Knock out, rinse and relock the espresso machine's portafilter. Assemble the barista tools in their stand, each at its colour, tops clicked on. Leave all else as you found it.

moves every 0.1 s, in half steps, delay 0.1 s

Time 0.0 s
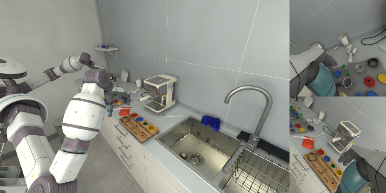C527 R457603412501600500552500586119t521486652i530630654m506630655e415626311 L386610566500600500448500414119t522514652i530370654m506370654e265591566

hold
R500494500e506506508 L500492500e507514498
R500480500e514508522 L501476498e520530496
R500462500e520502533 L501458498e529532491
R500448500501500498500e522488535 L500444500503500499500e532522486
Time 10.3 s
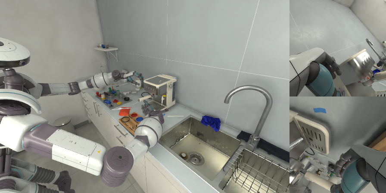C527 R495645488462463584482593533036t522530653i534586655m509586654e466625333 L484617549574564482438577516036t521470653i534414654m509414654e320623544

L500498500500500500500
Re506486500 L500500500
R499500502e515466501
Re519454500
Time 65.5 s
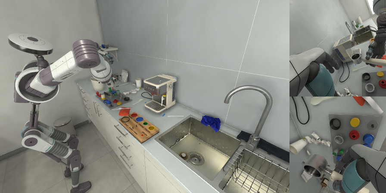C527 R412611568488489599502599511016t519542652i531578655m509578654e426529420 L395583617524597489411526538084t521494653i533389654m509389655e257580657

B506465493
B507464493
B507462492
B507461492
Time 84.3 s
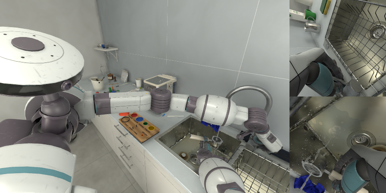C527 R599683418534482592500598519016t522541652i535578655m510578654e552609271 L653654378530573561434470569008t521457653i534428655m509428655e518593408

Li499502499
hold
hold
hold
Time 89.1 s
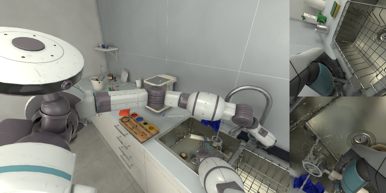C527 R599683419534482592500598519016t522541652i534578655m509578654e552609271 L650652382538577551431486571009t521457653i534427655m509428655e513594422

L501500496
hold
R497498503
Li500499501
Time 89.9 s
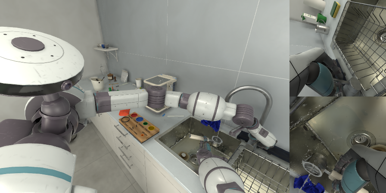C527 R599683418534482592500598519016t522541652i534578655m509578654e552609271 L651652381537577551431486571008t521457653i533428655m509428655e513594422

hold
hold
hold
hold
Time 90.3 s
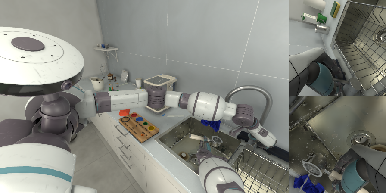C527 R599683418534482592500598519016t522541652i534578655m509578654e552609271 L651652381537577551431486571009t521457653i533427655m509428655e513594422

hold
hold
hold
hold
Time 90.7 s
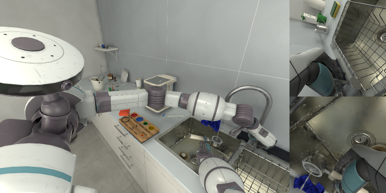C527 R599683418534482592500598519016t522541652i534578655m509578654e552609271 L651652381537577551431486571009t521457653i533427655m509428655e513594422

hold
hold
hold
hold
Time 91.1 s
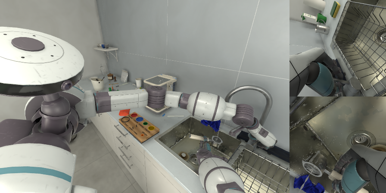C527 R599683418534482592500598519016t522541652i534578655m509578654e552609271 L651652381537577551431486571009t521457653i533427655m509428655e513594422

hold
hold
hold
hold
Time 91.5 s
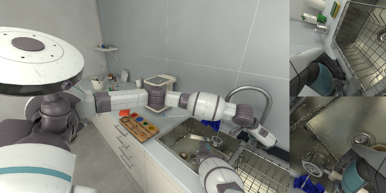C527 R599683418534482592500598519016t522541652i534578655m509578654e552609271 L651652381537577551431486571009t521457653i533427655m509428655e513594422

hold
hold
hold
hold
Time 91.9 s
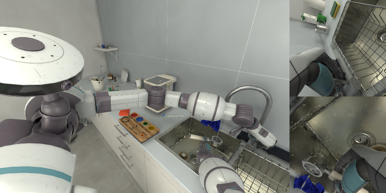C527 R599683418534482592500598519016t522541652i534578655m509578654e552609271 L651652381537577551431486571009t521457653i533427655m509428655e513594422

L490496509490500492500
L481492519481500483500
L477494530476500479500
L479494529475500481500i500503499
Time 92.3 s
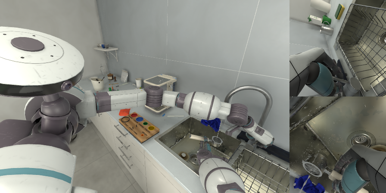C527 R599683418534482592500598520016t522541652i534578655m509578654e552609271 L649651382543578545431497572010t521457653i534425656m509428655e510596428

L483498526478500484500
L485500520482500485500i500505498
Li499505498
hold
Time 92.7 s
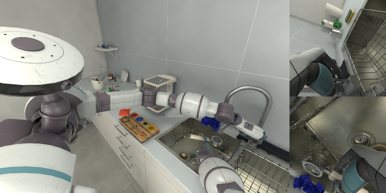C527 R599683418534482592500598519016t522541652i534578655m509578654e552609271 L646651386552579533431515571010t521457653i535425655m509428655e502603440

L502500501504500501500i499506498
L505500498509500505500i499506498
L505498498
L503498499503500503500i498505499
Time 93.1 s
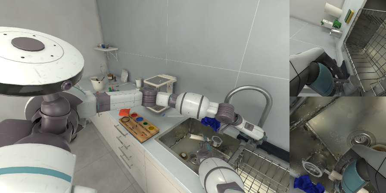C527 R599683418534482592500598519016t522541652i534578655m509578654e552609271 L646651386550579536431512572008t521457653i534427654m509428655e502603440

L499500502
hold
hold
hold
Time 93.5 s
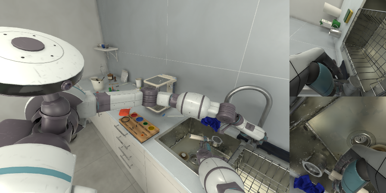C527 R599683418534482592500598519016t522541652i534578655m509578654e552609271 L646651385550579536431511572008t521457653i533428655m509428655e503602439

R500496500 L501498504t500502500i500501499m500497500
R500490500501500504500 L501492504t500506500i500496499m500494500
R503464503505506527500 L499468504t500509500i500491499m500491500e502476505
R508434507511512555500 L497444501t500511500i500487500m500489500
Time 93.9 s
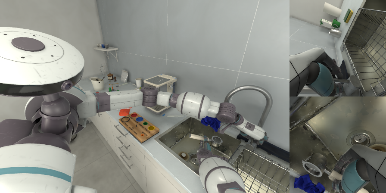C527 R599681418535482592497598520016t522541652i534578655m509578654e552608271 L647650386550579536431511572015t521460653i533426654m509424655e503602439

R518404508514516575500 L487426502499500502500t500509500i500488500
R526396505516518588500 L471430505496498505500i500493501m500495500
R539394503518520593500 L451430513491496507500i500498501
R548398502518520595500 L432434519488494509500e463468557
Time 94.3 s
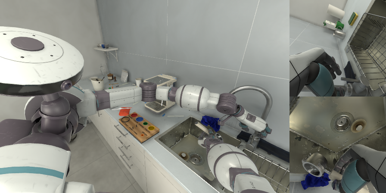C527 R604664419552496585451580534016t522541652i534578655m509578654e555592271 L643636387548580535430511571036t521470653i533413654m509414655e502595442

R556408498518518595500 L416434522485494512500e454466566
R561414496520518594500 L407434523485494514500e449468567
R560432491520518589500 L405436524485494514500e446472564
R558444491517516580500 L407436523485494514500e445472559
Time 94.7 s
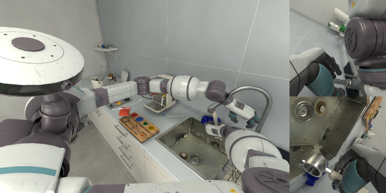C527 R615648418557523579419528551016t522541652i534578655m509578654e556578274 L625623391541587529427512567036t521470653i533413655m509414655e493589455

R548458491514512562500 L407434523482494515500e445470555
R532476494510510544500 L405436522482492515500
R518486496505506523500 L402436521484494516500i501504499
R506492500501500509500 L405434522484494516500
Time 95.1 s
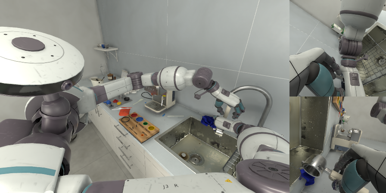C527 R623641416552538577420490559016t522541652i534578655m510578654e556577278 L606610395532593521422513562037t521470653i533413655m509414655e482583467

R500496500 L405434524484494516500
R492494497499500496500 L405436524484492516500e441472541
R467490486493496472500 L405436524484492516500e437470542
R435486473484492448500 L405434522482494515500e441472535
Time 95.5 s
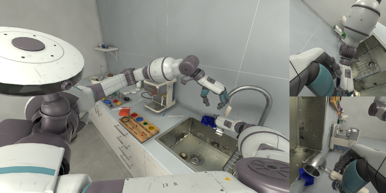C527 R623640416552538577420491559016t522541652i534578655m510578654e556576278 L586598400522597512418512557036t521471653i534414654m509414655e470579476

R419484465481490434500 L404434521482494515500e439478534
R415484464479490431500 L403434523484494516500e438478531
R417490465479488433500 L405438524484492516500e439480530
R420486468479488433500 L414438523485494514500e443480525
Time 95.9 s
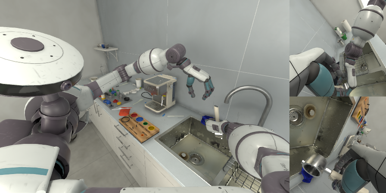C527 R607637410561522576423536552016t522541652i534578655m510578654e555566264 L567585404513599501415510552036t521471653i534414654m509414655e457574483

R421490466479488433500 L443464516490496509500
R423486467479488433500 L478484507
R425488465479490433500 L498500499499500504500
R425488465479490433500
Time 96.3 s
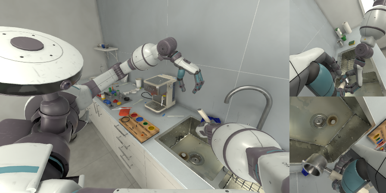C527 R591633403561503579446575538016t522541652i534578655m510578654e552555256 L557578407508600496413509549036t521471653i534414654m509414655e448571487

R425488467479490433500
R423486467479488431500
R422486469479488431500e488456521
R428486469482490436500e496488505
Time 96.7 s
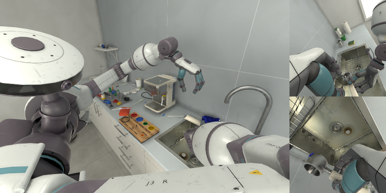C527 R574630397552487585486596523016t522541652i534578655m509578654e549541259 L557578406507600496413509549036t521471653i534414654m509414655e449571487

R457494479487496459500e501502503
R486498491e502504501
Re501502504
R501504503500500500500
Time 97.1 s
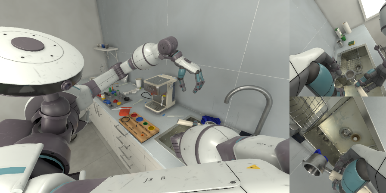C527 R566628393546482587510598515016t522541652i534578655m509578654e548539259 L557577406508600496413509549036t521471653i534414654m509414655e449571487

hold
hold
hold
hold
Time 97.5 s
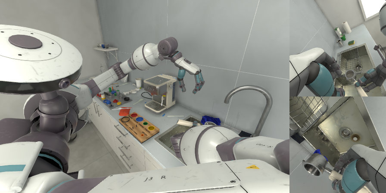C527 R566628393545482587510598515016t522541652i534578655m509578654e548540260 L557578407507600496413508549036t521471653i534414654m509414655e448571487

L501498498
hold
hold
hold
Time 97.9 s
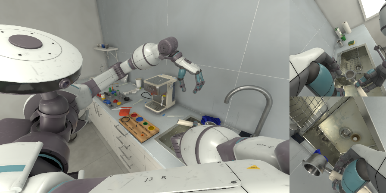C527 R566628393546482587509598515016t522541652i534578655m509578654e548540259 L557578406507600496413508549036t521471653i534414654m509414655e449570486

B499501501
L500500500 B498504502
B496508505
B494512508
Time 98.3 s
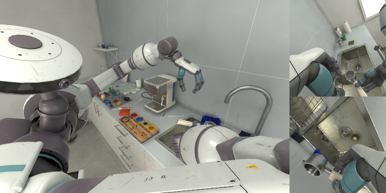C527 R566628394545482587509598516016t522541652i534578655m509578654e548540260 L556578407507600496413508549036t521471653i534414654m509414655e448570487

B491516511
Rt507543479i496473490 B489520513
B487524515
B485527518
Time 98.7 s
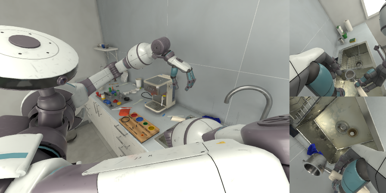C527 R557628405542482589509598516016t523542652i534578655m509578654e545540269 L548578418507600496412508546036t521471653i534414654m509414655e438570493

B483530520
B482532521
B480535523
B479537524
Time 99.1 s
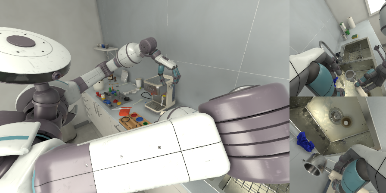C527 R542628423537482591508598516016t523542652i534578655m509578654e537540286 L531578435508600497409508541036t521471653i534414654m509414655e419571504

B478538526
B478539526
B477540527
B477540526
